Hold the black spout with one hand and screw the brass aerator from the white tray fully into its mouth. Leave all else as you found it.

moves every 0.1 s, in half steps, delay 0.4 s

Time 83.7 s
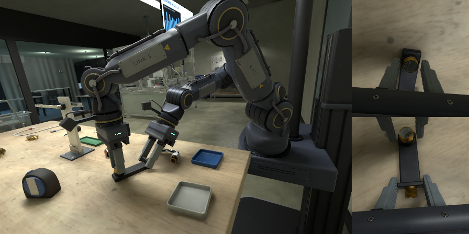C515 R471565359448576461440500580039e556508438 L456561348500600500421500562034e529475356

L503496499500390500500
L502498501500386500500
L502498501500390500500
L503498502500390500500
L503498499500394500500
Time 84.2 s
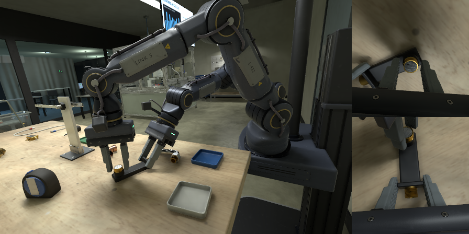C515 R471565359448576461440500580039e556508438 L456561348500600500403500476034e529473359

L502498501500410500500
L502496501500432500500
L503498502500462500500
hold
hold
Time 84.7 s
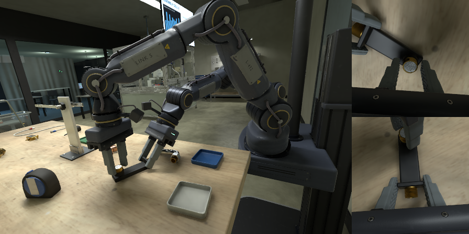C515 R471565359448576461440500580039e556508438 L456561348500600500467500406034e528473363

L503496499499500502479
hold
hold
L502498501
hold
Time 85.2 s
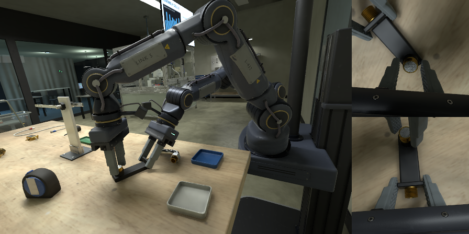C515 R471565359448576461440500580039e556508438 L456561348500600500490500401034e527473365

hold
L502498501500504500500
L502498501500526500500e499504490
L503498499500550500500
L503498499500580500500
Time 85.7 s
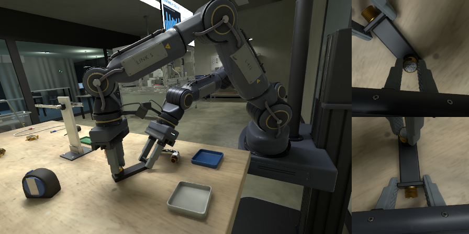C515 R471565359448576461440500580039e556508438 L456561348500600500490500401023e527472365

L503498499500598500500
L502498501500608500500
L502498501500610500500
L502498501500612500500
L503498502500612500500e503508479
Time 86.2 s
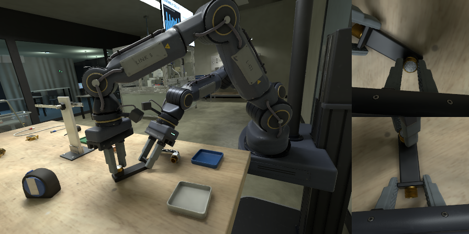C515 R471565359448576461440500580039e556508438 L456561348500600500440500420023e528473362

L503498502500610500500
L504498500500610500500
L502498501500610500500
L503498502500612500500
L502498501500614500500
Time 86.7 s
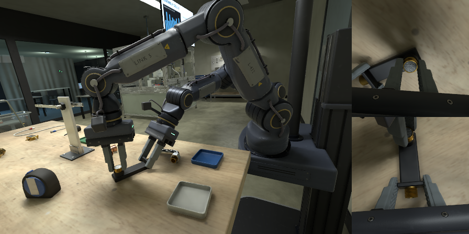C515 R471565359448576461440500580039e556508438 L456561348500600500400500508023e529474358

L503498502500610500500
L503498502500610500500
L504498500500612500500
L504500500500610500500e501510478
L504500500500612500500
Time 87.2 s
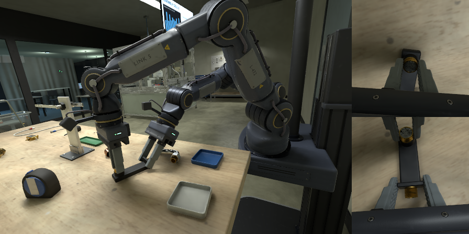C515 R471565359448576461440500580039e556508438 L456561348500600500445500583023e530475355

L503500499501612498500
L503500499500610500500
L503500499500612500500
L503500499500610500500
L502500501500612500500
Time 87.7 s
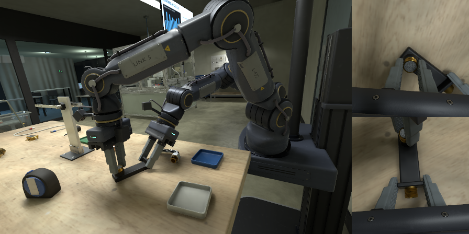C515 R471565359448576461440500580039e556508438 L456561348500600500541500591023e531476351

L503500499500610500500e500514479
L503500499500610500500
L503500499500610500500
L503500499500612500500
L502500501500608500500
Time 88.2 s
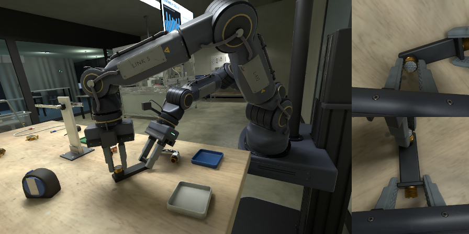C515 R471565359448576461440500580039e556508438 L456561348500600500599500513023e531478347

L502500501500590500500
L502500501499568502500
L502500501499538502500
L503500499500514500500
hold
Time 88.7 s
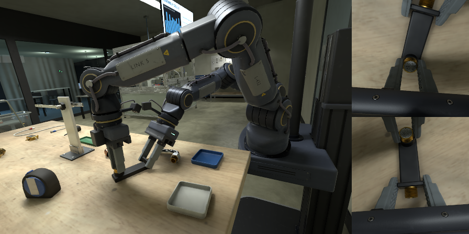C515 R471565359448576461440500580039e556508438 L456561348501600500566500425023e532481343

hold
L502500501500498500511
hold
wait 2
L502498501
hold
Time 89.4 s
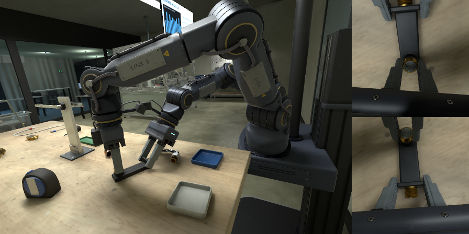C515 R471565359448576461440500580039e556508438 L456561348500600500546500411023e532482342

L503496499499496502500
L503496499499476502500
L502498501500450500500e497502501
L503498502500422500500
L503498502500400500500
